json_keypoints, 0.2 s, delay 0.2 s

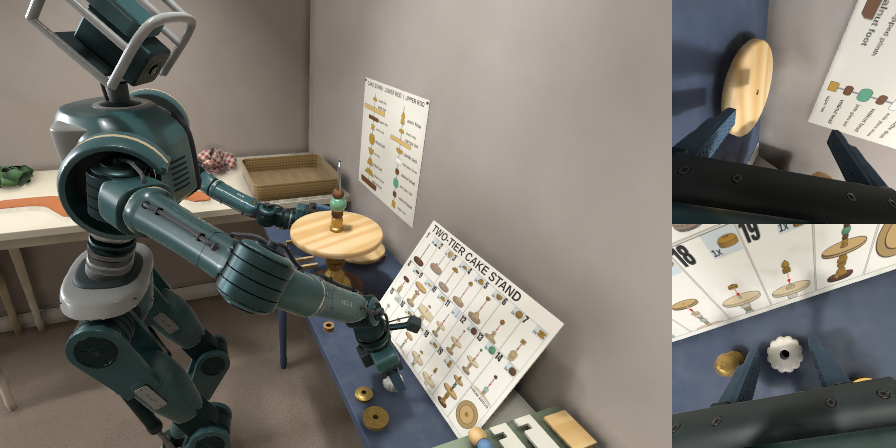R 544 -331 33, 42 2 -91, 2 -100 -1, 57. L 536 238 102, 96 -21 -19, 19 -3 98, 110. Base. Camera 230 -950 735, 24 86 -45, 97 -24 4
{"right": {"points": [493.1, -334.0, 142.0, 542.8, -292.9, 33.7, 544.7, -369.6, 32.7]}, "left": {"points": [421.0, 263.6, 125.0, 548.6, 236.7, 165.3, 523.4, 240.2, 37.8]}, "base": [0.0, 0.0, 0.000]}

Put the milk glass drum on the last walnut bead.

{"right": {"points": [493.3, -334.2, 128.9, 543.4, -306.6, 20.5, 544.6, -356.4, 19.8]}, "left": {"points": [421.0, 263.8, 125.4, 548.5, 236.8, 165.9, 523.5, 240.3, 38.4]}, "base": [-0.1, 0.0, 0.000]}
